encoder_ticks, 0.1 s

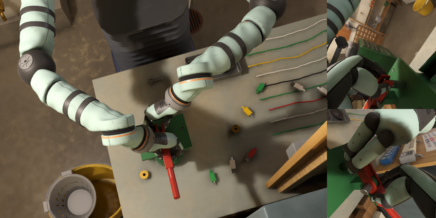R joints 91 36 -58 60 119 -79 -33, 645 -47 271, 31 -7 -95, 2 100 -7, 14, tips 14 24 104, 20 51 105, 5 51 104. L joints 89 35 -59 80 111 -68 -18, 569 -47 275, 31 -8 -95, 3 100 -7, 11, tips 12 -30 103, 20 -53 106, 6 -53 105. Torso joints 245. Base. Camera 879 -21 1303, -33 0 -94, 26 96 -9
3081,2455,1384,2735,3406,1148,1675,14,14,24,104,20,51,105,5,51,104,3056,2446,1382,2961,3308,1276,1844,11,12,-30,103,20,-53,106,6,-53,105,245,0,0,2048

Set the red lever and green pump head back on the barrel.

3079,2452,1383,2734,3403,1148,1671,0,21,72,67,15,23,89,4,27,90,3057,2446,1375,2967,3296,1277,1858,0,21,-73,72,15,-21,87,3,-25,86,246,0,0,2048
